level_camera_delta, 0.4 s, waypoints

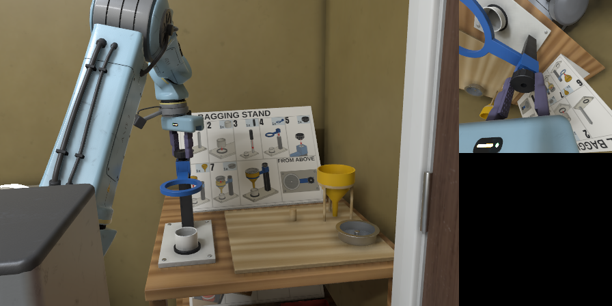R -135 201 890, 1 100 0, -77 0 63, 34. Base. Camera 1258, -1 23 97, 100 5 0

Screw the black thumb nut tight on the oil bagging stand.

R501501502500518500491 B500500500
